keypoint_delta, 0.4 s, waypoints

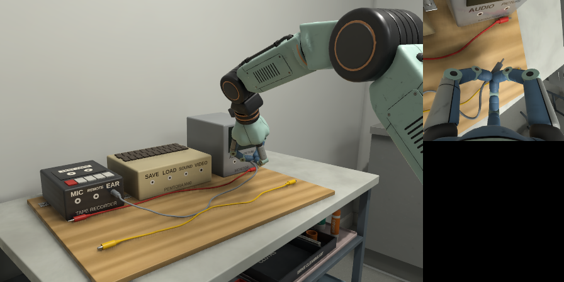R 119 287 956, 20 87 45, 98 -15 -15, 2, tips 0 -12 132, 6 3 130, -7 5 133. Base. Camera 1256, 0 24 97, 100 0 0

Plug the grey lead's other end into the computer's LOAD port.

R472504455451494511442496527t500505497i497499498m507494494 B500500500
